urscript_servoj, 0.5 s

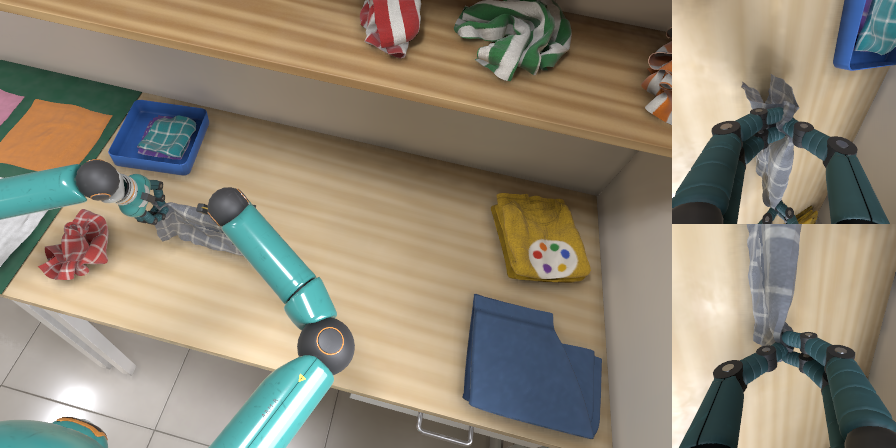R joints 106 53 -62 87 75 -82 53, 653 -110 921, 38 12 -92, 92 5 39, 0, tips 0 -4 142, 12 6 144, -12 4 144. L joints 112 53 -70 89 75 -79 -116, 649 93 923, 41 -7 -91, 91 3 41, 0, tips 0 6 142, 12 -6 144, -12 -5 144. Torso joints 381. Base. Camera 143 -402 1842, 53 8 -84, 25 -97 6
servoj([1.8584, 0.9295, -1.0742, 1.5240, 1.3003, -1.4237, 0.9273]) # right
rq_move(255) # right
set_thumb([0.000, -0.004, 0.142]) # right
set_index([0.012, 0.006, 0.144]) # right
set_middle([-0.012, 0.004, 0.144]) # right
servoj([1.9626, 0.9163, -1.2230, 1.5498, 1.3112, -1.3831, -2.0272]) # left
rq_move(255) # left
set_thumb([0.000, 0.006, 0.142]) # left
set_index([0.012, -0.006, 0.144]) # left
set_middle([-0.012, -0.005, 0.144]) # left
set_torso([0.381])
set_base([0.000, 0.000, 0.0000])

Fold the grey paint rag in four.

servoj([1.8215, 0.9912, -1.1036, 1.6796, 1.2497, -1.3730, 1.0334]) # right
set_thumb([0.000, 0.018, 0.128]) # right
set_index([0.012, -0.011, 0.135]) # right
set_middle([-0.012, -0.011, 0.135]) # right
servoj([1.9277, 0.9530, -1.2364, 1.6895, 1.2405, -1.3679, -1.9224]) # left
set_thumb([0.000, -0.016, 0.129]) # left
set_index([0.012, 0.011, 0.135]) # left
set_middle([-0.012, 0.011, 0.135]) # left
